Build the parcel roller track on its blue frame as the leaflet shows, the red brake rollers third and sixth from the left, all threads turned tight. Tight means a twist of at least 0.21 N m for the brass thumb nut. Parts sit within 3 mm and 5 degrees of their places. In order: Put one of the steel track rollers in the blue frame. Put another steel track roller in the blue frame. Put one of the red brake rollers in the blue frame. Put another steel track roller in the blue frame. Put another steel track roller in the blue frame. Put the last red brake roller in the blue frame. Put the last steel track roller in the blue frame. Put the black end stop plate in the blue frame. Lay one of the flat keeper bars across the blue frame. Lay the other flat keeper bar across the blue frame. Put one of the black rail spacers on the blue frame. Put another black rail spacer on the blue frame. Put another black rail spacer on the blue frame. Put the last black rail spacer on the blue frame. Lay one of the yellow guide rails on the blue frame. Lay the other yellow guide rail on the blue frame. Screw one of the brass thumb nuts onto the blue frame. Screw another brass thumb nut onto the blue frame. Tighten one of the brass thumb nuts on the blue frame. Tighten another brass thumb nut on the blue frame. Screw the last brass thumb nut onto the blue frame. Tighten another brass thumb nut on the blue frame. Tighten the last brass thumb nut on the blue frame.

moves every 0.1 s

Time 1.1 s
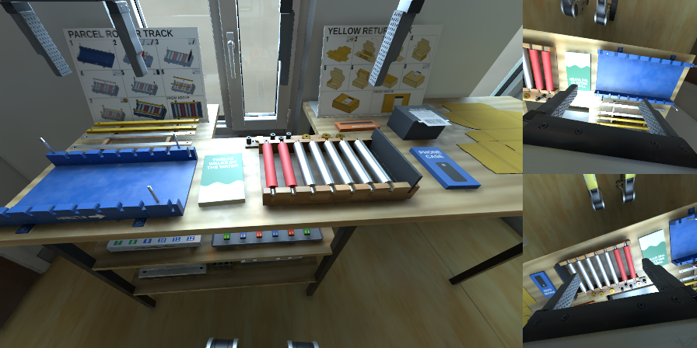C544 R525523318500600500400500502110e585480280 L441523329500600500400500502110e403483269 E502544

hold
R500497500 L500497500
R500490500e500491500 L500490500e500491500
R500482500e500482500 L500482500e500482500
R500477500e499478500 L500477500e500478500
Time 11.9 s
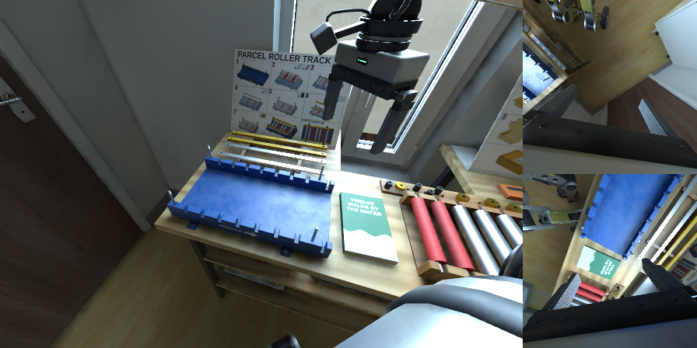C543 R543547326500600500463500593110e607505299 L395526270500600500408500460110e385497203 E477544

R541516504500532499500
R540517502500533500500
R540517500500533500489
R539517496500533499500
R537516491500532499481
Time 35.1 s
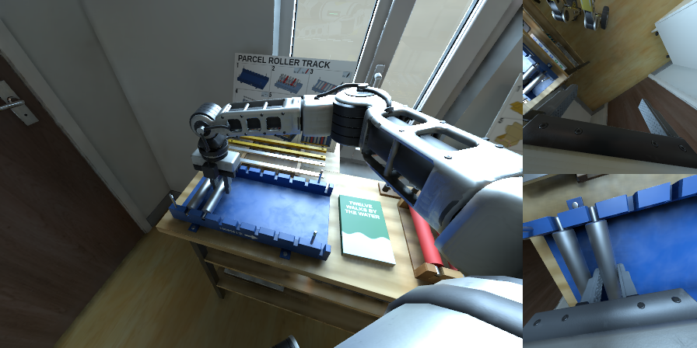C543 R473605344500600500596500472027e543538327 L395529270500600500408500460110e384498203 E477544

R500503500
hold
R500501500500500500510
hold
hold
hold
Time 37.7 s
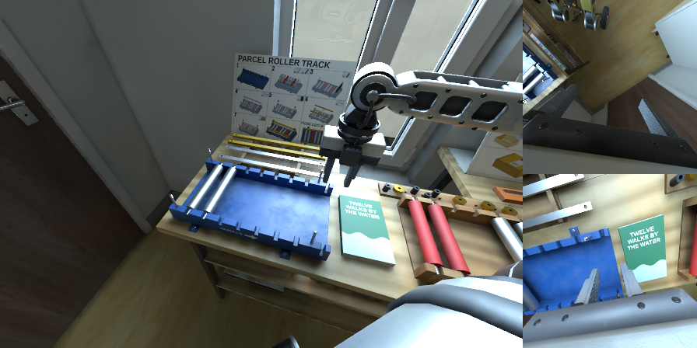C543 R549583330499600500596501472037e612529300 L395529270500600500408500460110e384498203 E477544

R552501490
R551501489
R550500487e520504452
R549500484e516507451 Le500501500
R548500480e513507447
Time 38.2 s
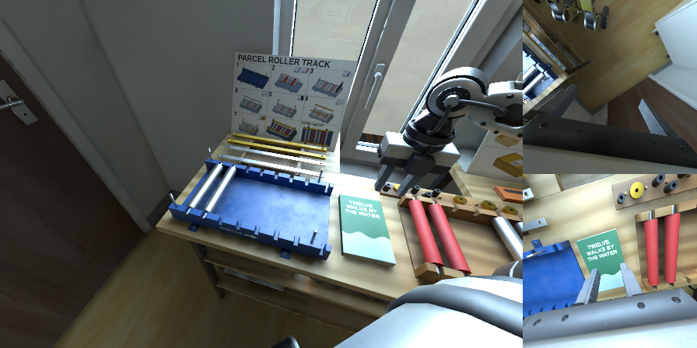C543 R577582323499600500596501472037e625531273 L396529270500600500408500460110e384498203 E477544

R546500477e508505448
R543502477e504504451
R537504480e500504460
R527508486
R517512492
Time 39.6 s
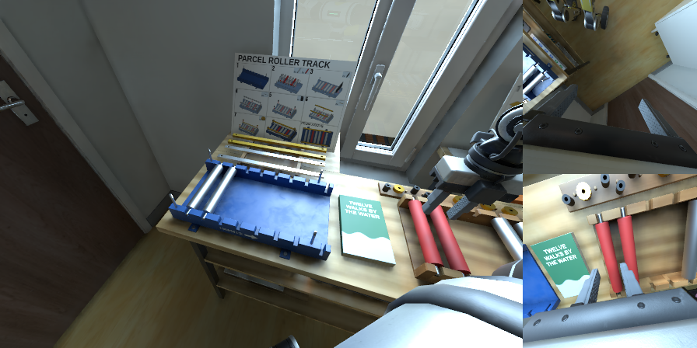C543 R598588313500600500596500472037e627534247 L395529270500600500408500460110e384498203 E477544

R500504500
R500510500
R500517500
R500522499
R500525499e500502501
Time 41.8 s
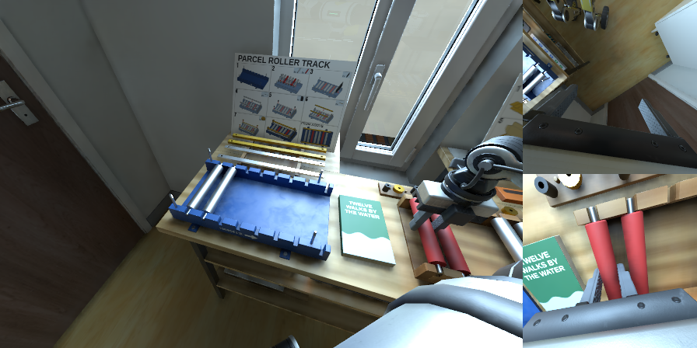C543 R598603313500600500596501472027e627534248 L395529270500600500408500460110e384498203 E477544

R497470500
R494462502e500503500
R489460504e500504509
R480468510
R471479515
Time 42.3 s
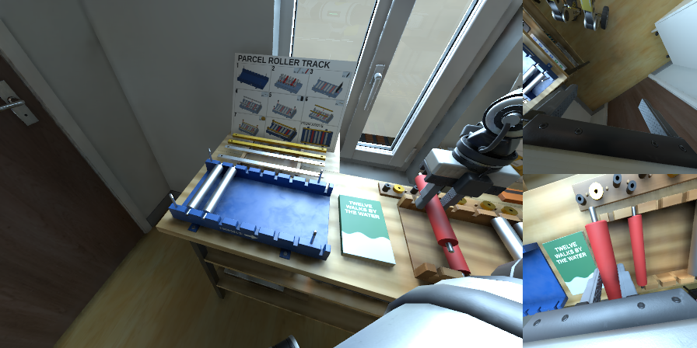C543 R591584316500600500596500472027e627534252 L395529270500600500408500460110e384498203 E477544

R463489520
R458497523
R455500523500500500500
R453500520
R451499515
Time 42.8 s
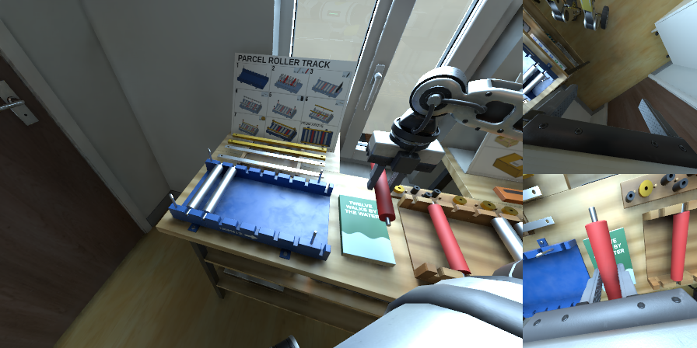C543 R567583327500600500596500472027e623531278 L395529270500600500408500460110e384498203 E477544

R450499512
R450499510
R450500509
R450500508e468494542 Le500500500
R450499508e463492540
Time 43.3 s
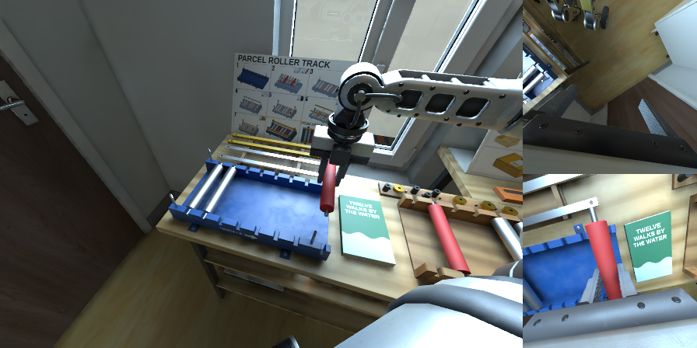C543 R539583332500600500596500471027e608529304 L395529270500600500408500460110e384498203 E477544

R450498509
R449500509
R449500509
R450499508
R450499508
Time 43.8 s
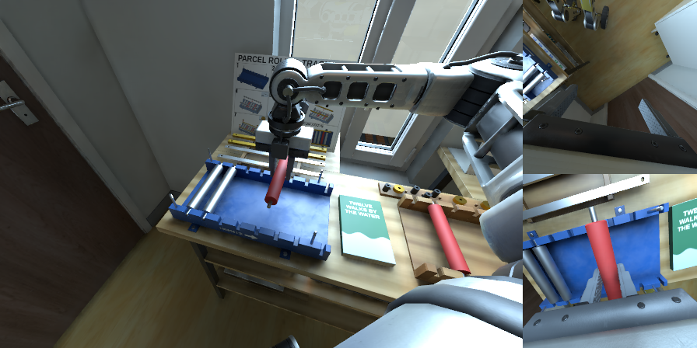C543 R511583336500600500596500471027e584527321 L395529270500600500408500460110e384498203 E477544

R450499509
R452500509500499500500
R456502508e458497509
R465506506
R475510505
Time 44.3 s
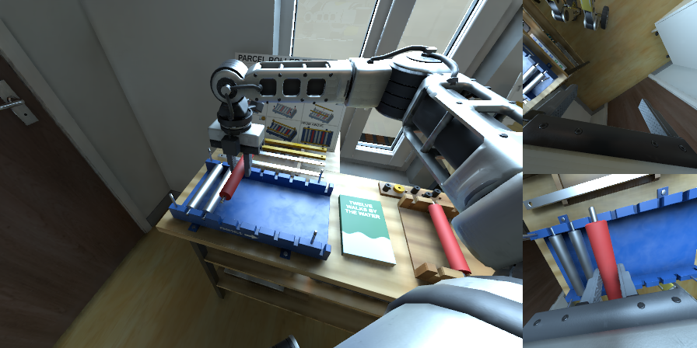C543 R487584340501600500596499472027e560526328 L395529270500600500408500460110e384498203 E477544

R487515503
R494515502
R498510501
R499505501
R500502501
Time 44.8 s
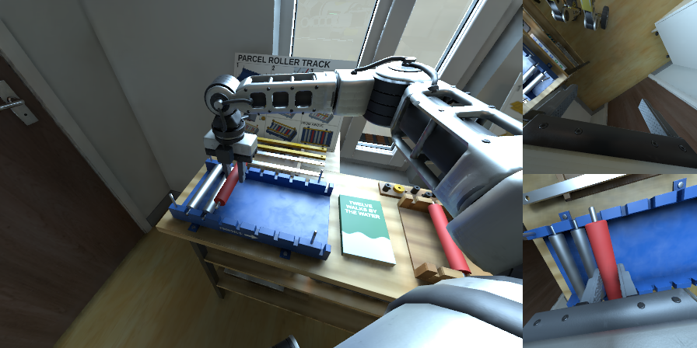C543 R485590341500600500596500472027e555530328 L395529270500600500408500460110e384498203 E477544

R500501500
hold
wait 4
R500504500
R500509500
R500516500
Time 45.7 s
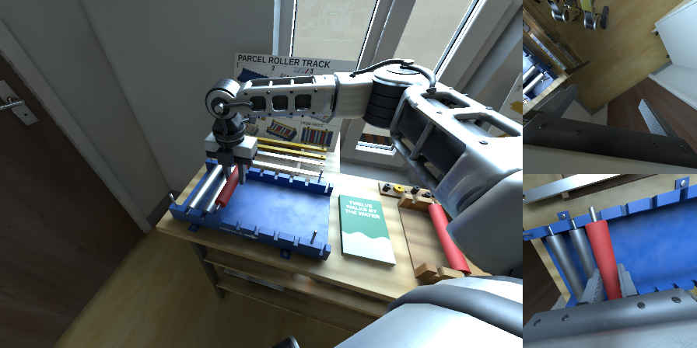C543 R485592341500600500596500472027e555531328 L395529270500600500408500460110e384498203 E477544

R500521499
R500522499
R500520500
R500515500
R500511500
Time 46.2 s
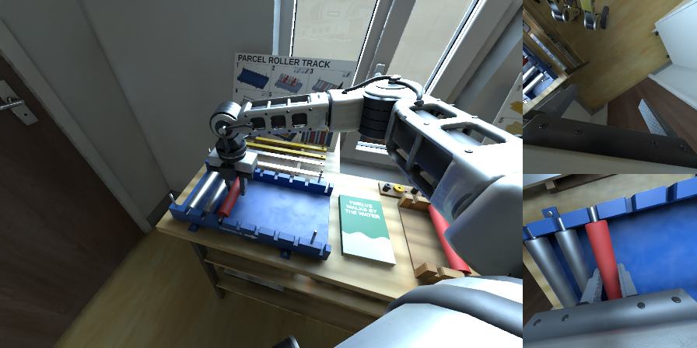C543 R485603340500600500596500472027e555536328 L395529270500600500408500460110e384498203 E477544

R500506500
R500503500
hold
R500501500500500500510
hold
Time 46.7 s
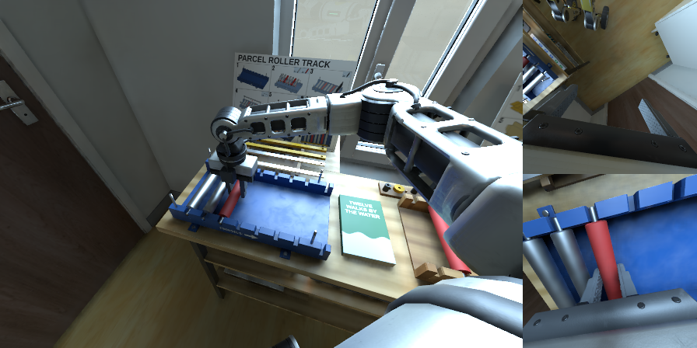C543 R485605341500600500596500472036e554537328 L395529270500600500408500460110e384498203 E477544

hold
hold
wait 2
R500495500
R500489500
R501479499
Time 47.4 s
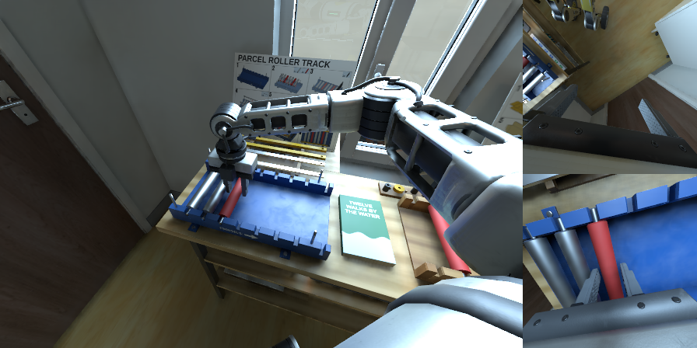C543 R485602340500600500596500472037e555536328 L395529270500600500408500460110e384498203 E477544

R502470499
R506463499
R512461498
R522468496
R533478494
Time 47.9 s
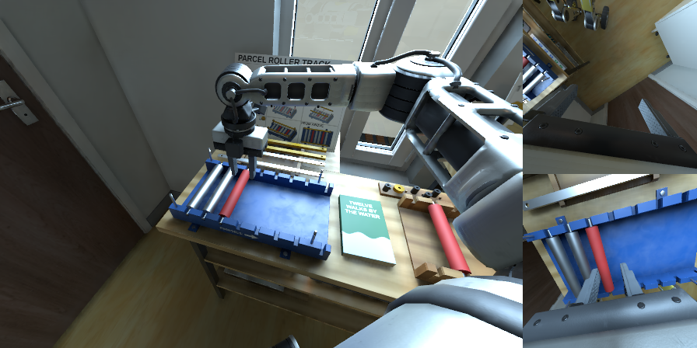C543 R492584339500600500596500472037e562528328 L395529270500600500408500460110e384498203 E477544

R543490492
R549497491
R552500491e551499482
R552500492e549497478
R552501491
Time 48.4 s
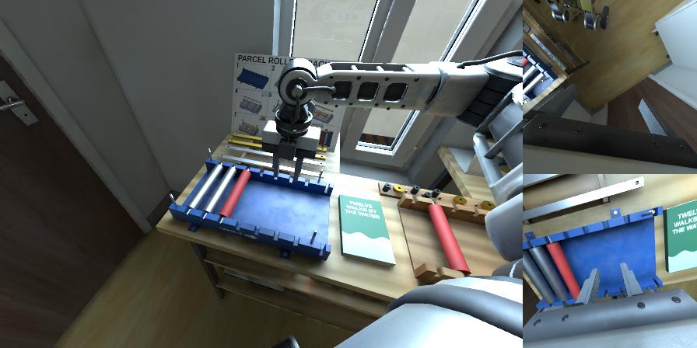C543 R520582335500600500596500472037e587526320 L395529270500600500408500460110e384498203 E477544

R552501491
R552500491500501500500
R552500491
R552501491
R552501491
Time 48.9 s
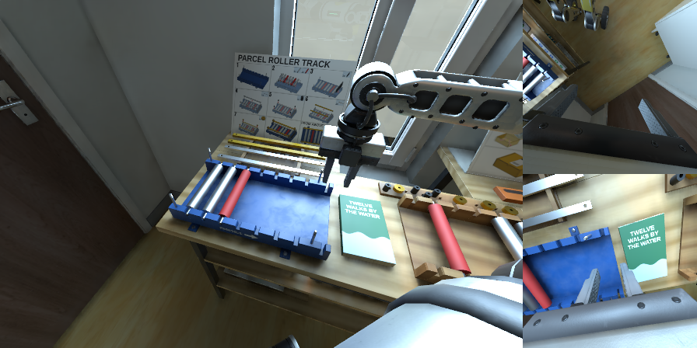C543 R548582330499600500596501471037e612529300 L395529270500600500408500460110e384498203 E477544

R552500491
R552500491
R551500489
R550500487
R550500485
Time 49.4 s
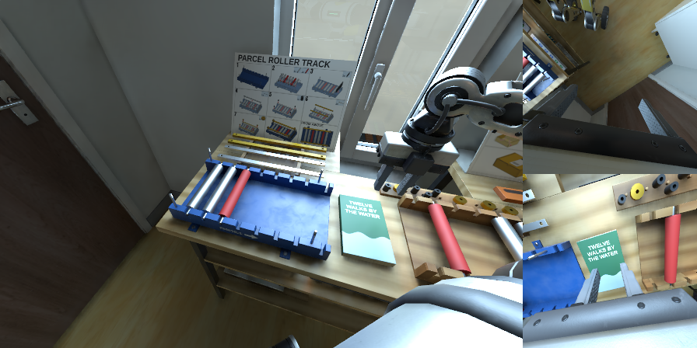C543 R577582324499600500596501472037e625531273 L395529270500600500408500460110e384498203 E477544

R549500482e507508452
R549500481
R549500481
R549500480
R548500480
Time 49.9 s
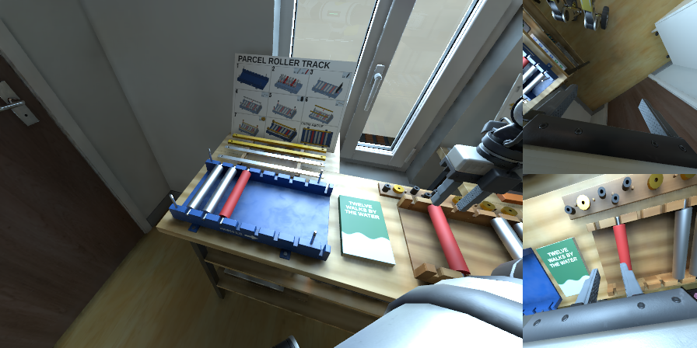C543 R604583314499600500596501471037e627534247 L395530270500600500408500460110e384498203 E477544

R549500481e495504468
R549500481e494505473
R549500481e494503476
R548501481
R544503482
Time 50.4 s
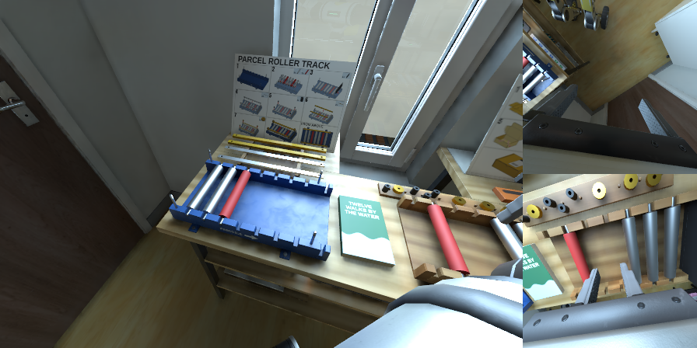C543 R631583304499600500596501471037e624536233 L395530270500600500408500460110e384498203 E477544

R538504485
R527508490
R517511494
R508509497e499505498
R503505499
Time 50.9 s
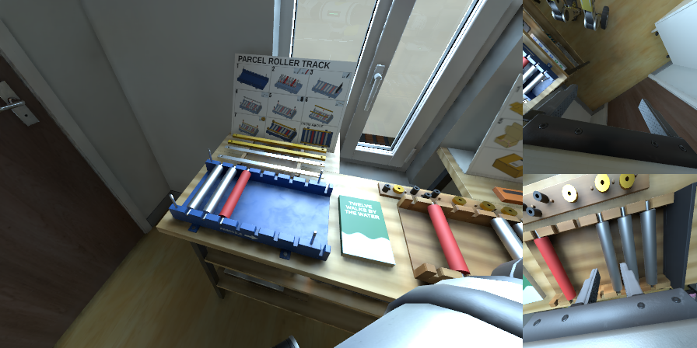C543 R642587299500600500596500472037e623536230 L395530270500600500408500460110e384498203 E477544

R501503500
hold
hold
hold
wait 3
R500505500
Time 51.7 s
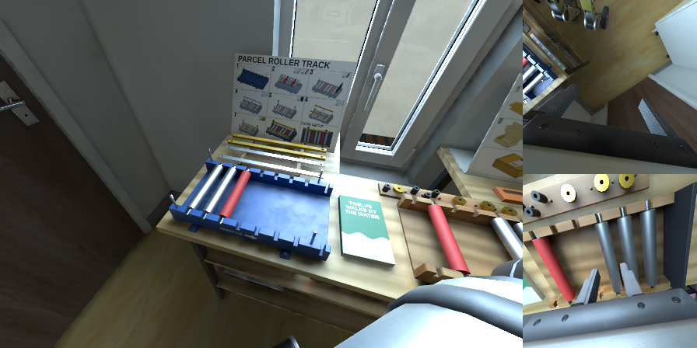C543 R642588300500600500596500472037e623536230 L395530270500600500408500460110e384498203 E477544

R500510500
R500516500
R500521500
R500524501e500508502
R500525501e500510503
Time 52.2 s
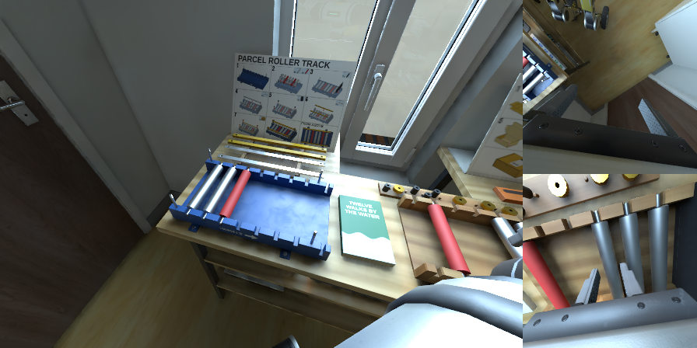C543 R642599300500600500596500472037e623538230 L395529270500600500408500460110e384498203 E477544

R500521500
R500516500
R500511500
R500506500
R500503500
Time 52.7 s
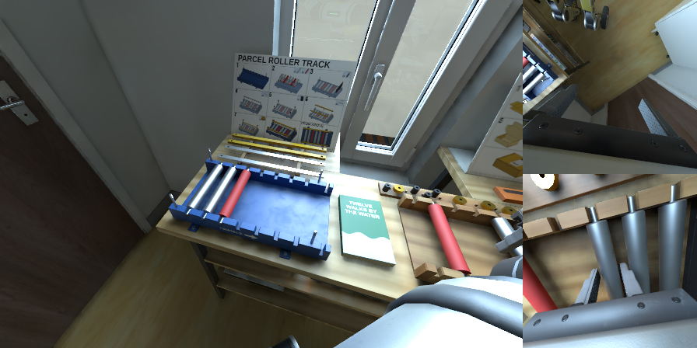C543 R642605300500600500596500472037e623540231 L395529270500600500408500460110e384498203 E477544

hold
hold
R499500500500500500463
hold
hold
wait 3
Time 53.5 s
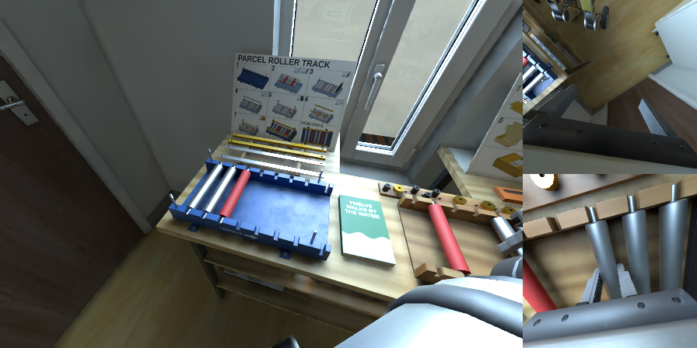C543 R642605300500600500596500472027e623540231 L395529270500600500408500460110e384498203 E477544

R500495500
R500488500
R498477500
R496466501e500494498
R492460503e501493501
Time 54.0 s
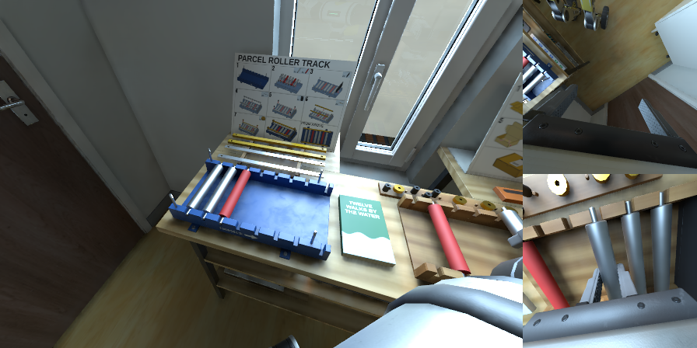C543 R641596300500600500596500471027e623538230 L395529270500600500408500460110e384498203 E477544

R486460505e502492504
R474470510
R464483515
R456493518
R451498519e505502521
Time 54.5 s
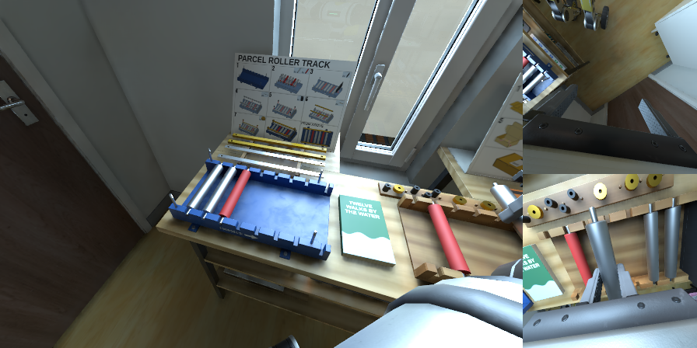C543 R625582306500600500596500471027e625535234 L395529270500600500408500460110e384498203 E477544

R449500520
R450500520
R450500520
R449499520
R450500520e501500544
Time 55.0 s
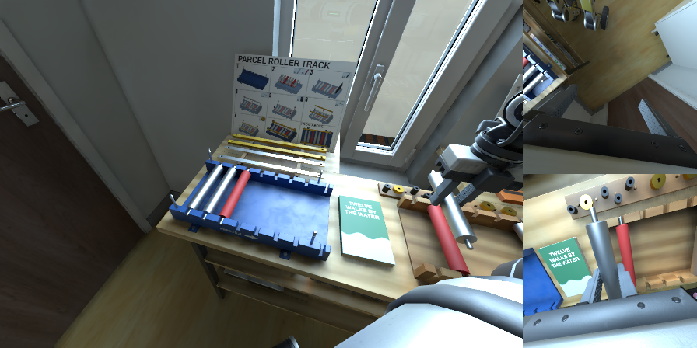C543 R597583317500600500596500471027e627534251 L395530270500600500408500460110e384498203 E477544

R450500520
R450499520
R449499518
R448500515
R448499512
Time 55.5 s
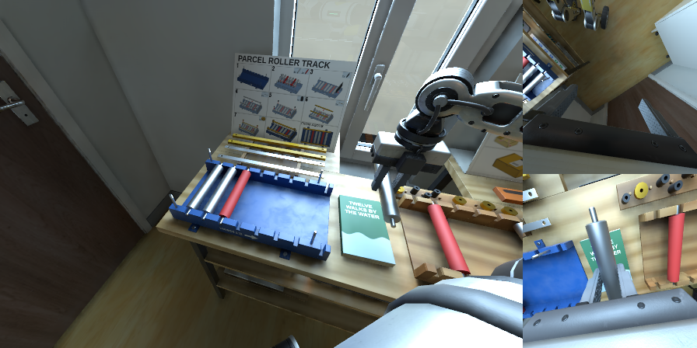C543 R569583326500600500596500471027e623531279 L395529270500600500408500460110e384498203 E477544

R447499510
R446499509
R446500509
R447500508
R447499508e461493540
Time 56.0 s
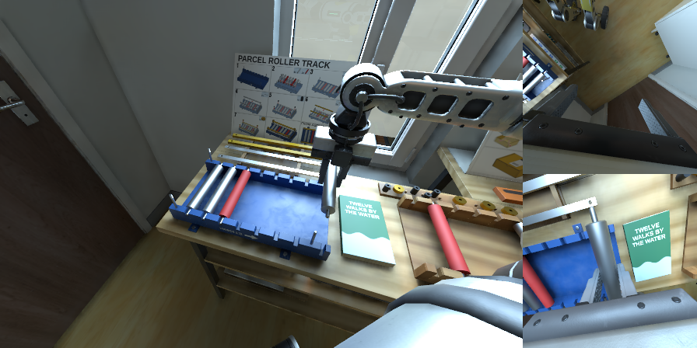C543 R539583331500600500596500471027e607529305 L395529270500600500408500460110e384498203 E477544

R447499508500499500500
R447499509
R447500508
R448500508
R451501507
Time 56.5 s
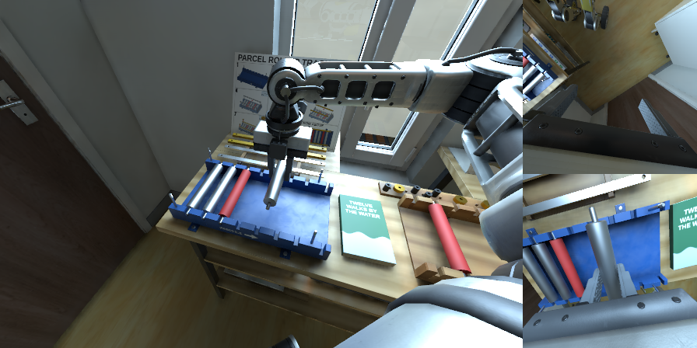C543 R510582335501600500596499472027e581526323 L396529270500600500408500460110e384498203 E477544

R460506506
R471510505
R484514504
R493516502
R498512501
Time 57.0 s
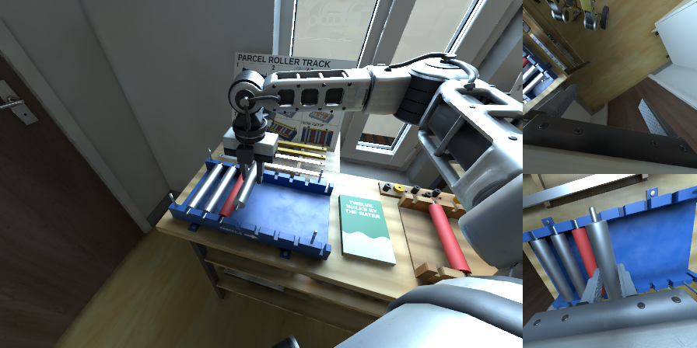C543 R496588337501600500596499472027e567529327 L395529270500600500408500460110e384498203 E477544

R499506501
hold
R500500500
R500500500
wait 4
R500504499
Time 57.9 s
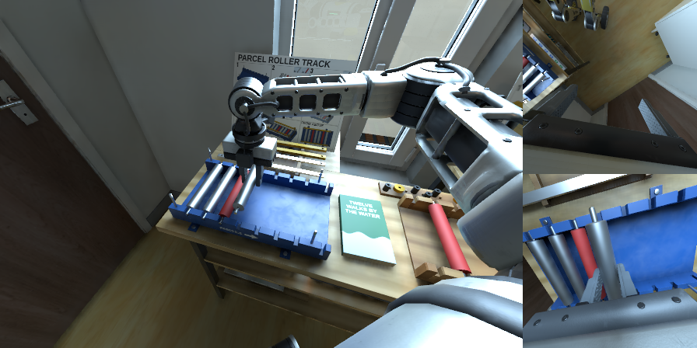C543 R495590337500600500596500472027e567530327 L395529270500600500408500460110e384498203 E477544

R500509499
R500516500
R500521500
R500522500
R500520500
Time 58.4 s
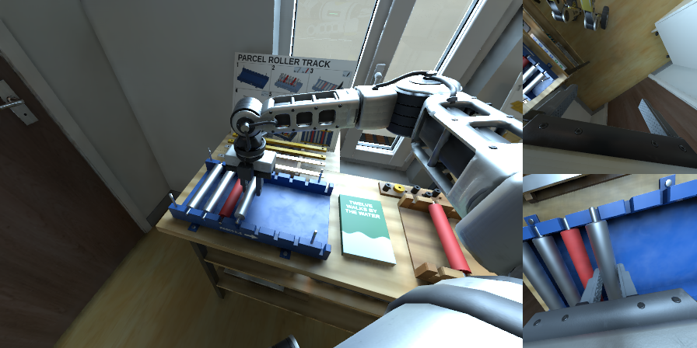C543 R495600337500600500596500472027e566534327 L395529270500600500408500460110e384498203 E477544

R500515500
R500511500e499502500
R500507500e500499500
R500503500
R500501500
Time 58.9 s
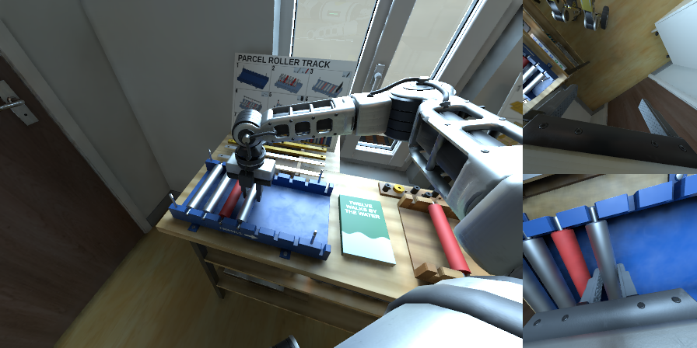C543 R495605337500600500596500472027e565536327 L395529270500600500408500460110e384498203 E477544

R500501500500500500510
hold
hold
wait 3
R500495500
R500489500
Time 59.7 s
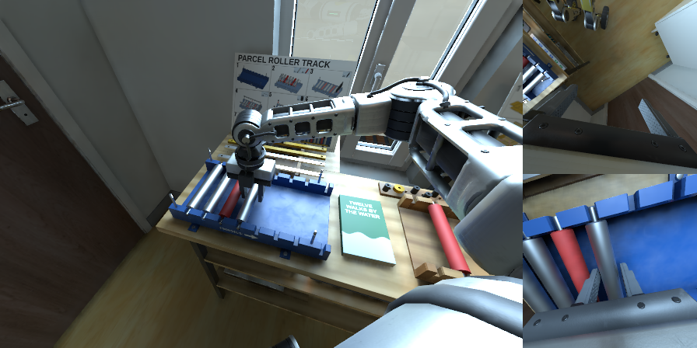C543 R495605337500600500596500472037e566536327 L395529270500600500408500460110e384498203 E477544

R501479500
R503471500
R506463498
R511460497
R522468496
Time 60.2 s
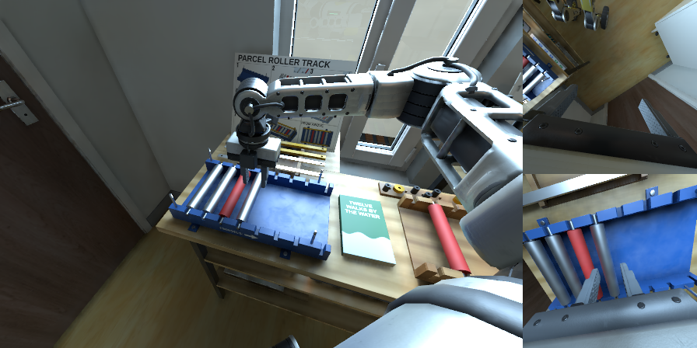C543 R498588337500600500596500472037e570528326 L395529270500600500408500460110e384498203 E477544

R533479495
R543490494
R549497492
R551500492
R552500492
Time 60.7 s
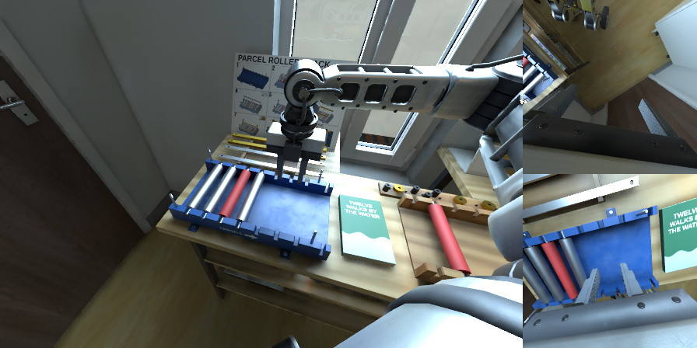C543 R522582333500600500596500472037e592527317 L395529270500600500408500460110e384498203 E477544

R552500492
R552500492
R552501492
R551501492
R551500492
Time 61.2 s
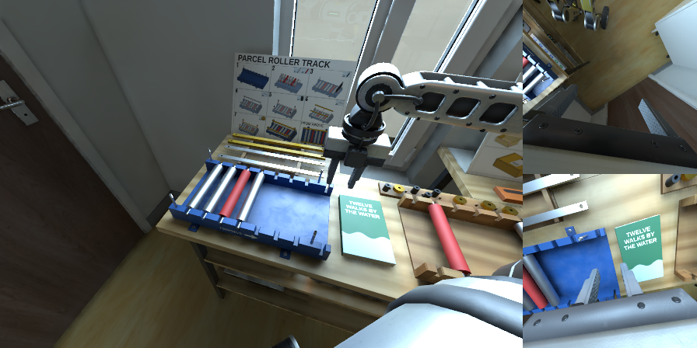C543 R551582329500600500596500472037e615529296 L395529270500600500408500460110e384498203 E477544

R552500492500501500500
R552500490
R551500488e516506452
R549500486e512508452
R549500484e508509452
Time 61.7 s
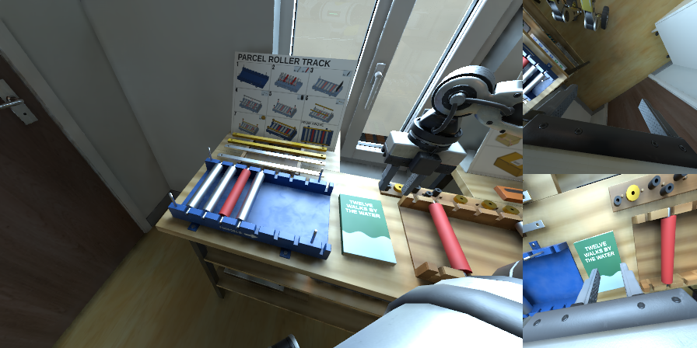C543 R579582324499600500596501472037e626532268 L395528270500600500408500460110e384498203 E477544

R549500481
R549500481
R549500481
R549500481
R549500481e495504470
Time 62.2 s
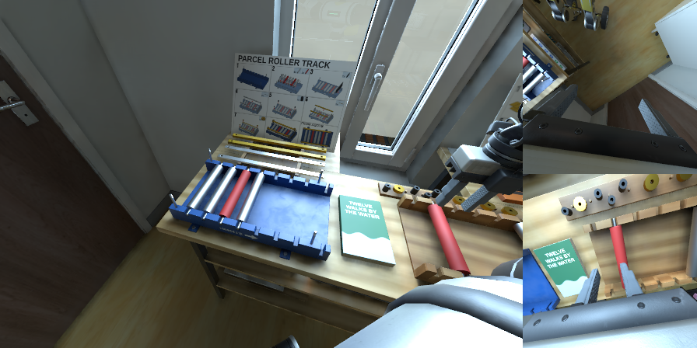C543 R606583313499600500596501472037e627535244 L395529270500600500408500460110e384498203 E477544

R549500482e495503473
R549500482e495500478
R549500481e495501483
R548500481e496499487
R548501481e497499491
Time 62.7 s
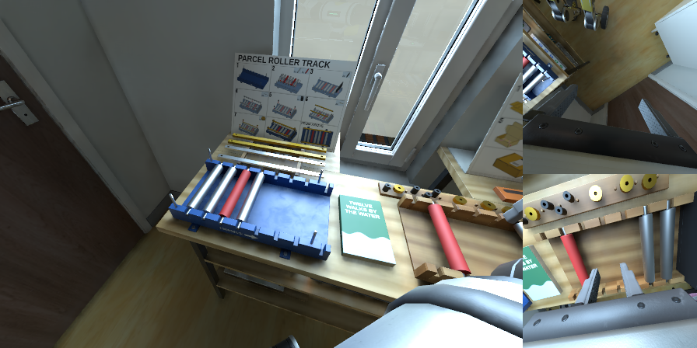C543 R633582304499600500596501472037e624535232 L395529270500600500408500460110e384498203 E477544

R545502483
R539505485
R528509489
R518510494
R509508498
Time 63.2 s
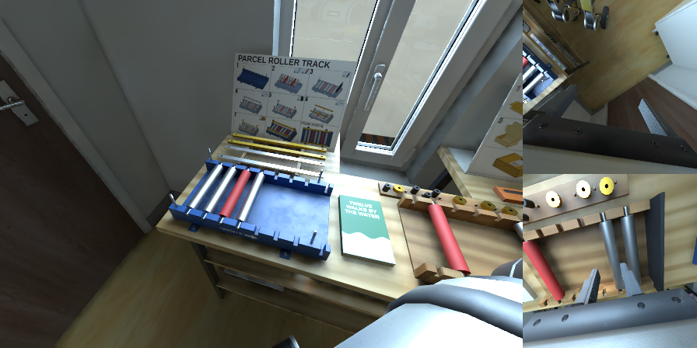C543 R652586297499600500596501472037e624535230 L395529270500600500408500460110e384498203 E477544

R503505500
R501502500
R500501500
R500501500
hold
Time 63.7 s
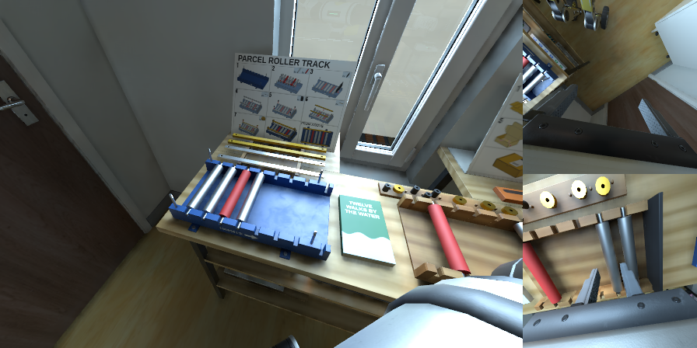C543 R653588296500600500596500472037e624536230 L395529270500600500408500460110e384498203 E477544

hold
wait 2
R500504500
R500510500
R500517500e499507499
R500522500e499510500
